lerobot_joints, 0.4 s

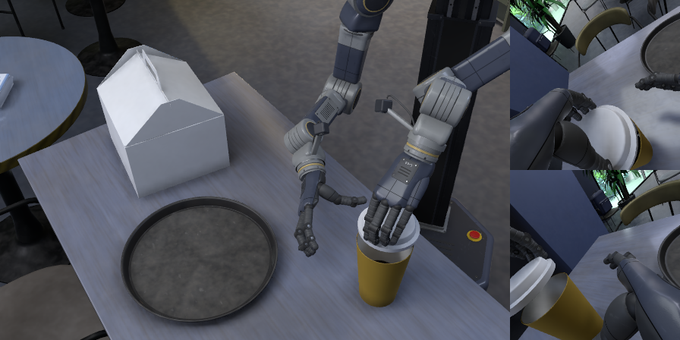R joints 54 11 -50 94 59 -42 26, 565 -124 133, 34 87 -35, 93 -37 0, 96, tips 15 -36 106, 21 130 107, 4 131 108, -13 131 105, -30 124 85. L joints -49 65 44 74 -33 -85 -20, 598 -38 226, 1 0 -100, -93 37 -1, 94, tips 15 10 124, 21 -99 126, 4 -100 125, -13 -94 121, -28 -94 107. Torso joints 540. Camera 1340 39 1044, -66 -30 -69, -36 93 -6
{"right_j1.pos": 53.9, "right_j2.pos": 11.0, "right_j3.pos": -49.8, "right_j4.pos": 94.4, "right_j5.pos": 58.9, "right_j6.pos": -42.4, "right_j7.pos": 25.7, "right_grip.pos": 100, "right_thumb_x.pos": 15.2, "right_thumb_y.pos": -36.3, "right_thumb_z.pos": 105.9, "right_index_x.pos": 21.2, "right_index_y.pos": 130.1, "right_index_z.pos": 107.1, "right_middle_x.pos": 3.9, "right_middle_y.pos": 130.7, "right_middle_z.pos": 107.8, "right_ring_x.pos": -12.6, "right_ring_y.pos": 130.5, "right_ring_z.pos": 104.6, "right_little_x.pos": -30.3, "right_little_y.pos": 124.0, "right_little_z.pos": 84.6, "left_j1.pos": -49.4, "left_j2.pos": 64.9, "left_j3.pos": 44.0, "left_j4.pos": 73.7, "left_j5.pos": -33.2, "left_j6.pos": -85.3, "left_j7.pos": -19.5, "left_grip.pos": 98, "left_thumb_x.pos": 14.8, "left_thumb_y.pos": 10.1, "left_thumb_z.pos": 123.5, "left_index_x.pos": 21.3, "left_index_y.pos": -99.2, "left_index_z.pos": 125.5, "left_middle_x.pos": 3.9, "left_middle_y.pos": -99.5, "left_middle_z.pos": 125.2, "left_ring_x.pos": -12.7, "left_ring_y.pos": -93.9, "left_ring_z.pos": 121.3, "left_little_x.pos": -27.5, "left_little_y.pos": -94.4, "left_little_z.pos": 107.3, "t1.pos": 539.7}

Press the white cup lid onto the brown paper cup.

{"right_j1.pos": 53.9, "right_j2.pos": 11.0, "right_j3.pos": -49.8, "right_j4.pos": 94.4, "right_j5.pos": 58.9, "right_j6.pos": -42.3, "right_j7.pos": 25.7, "right_grip.pos": 100, "right_thumb_x.pos": 14.3, "right_thumb_y.pos": -36.4, "right_thumb_z.pos": 106.6, "right_index_x.pos": 21.1, "right_index_y.pos": 130.1, "right_index_z.pos": 107.5, "right_middle_x.pos": 3.9, "right_middle_y.pos": 130.3, "right_middle_z.pos": 108.2, "right_ring_x.pos": -12.7, "right_ring_y.pos": 130.7, "right_ring_z.pos": 104.2, "right_little_x.pos": -30.4, "right_little_y.pos": 125.5, "right_little_z.pos": 83.5, "left_j1.pos": -49.3, "left_j2.pos": 63.7, "left_j3.pos": 44.3, "left_j4.pos": 72.8, "left_j5.pos": -32.5, "left_j6.pos": -83.6, "left_j7.pos": -19.2, "left_grip.pos": 83, "left_thumb_x.pos": 14.1, "left_thumb_y.pos": -8.1, "left_thumb_z.pos": 127.6, "left_index_x.pos": 20.5, "left_index_y.pos": -88.3, "left_index_z.pos": 127.4, "left_middle_x.pos": 3.8, "left_middle_y.pos": -91.0, "left_middle_z.pos": 125.4, "left_ring_x.pos": -12.6, "left_ring_y.pos": -93.3, "left_ring_z.pos": 121.4, "left_little_x.pos": -27.5, "left_little_y.pos": -94.3, "left_little_z.pos": 107.4, "t1.pos": 539.7}
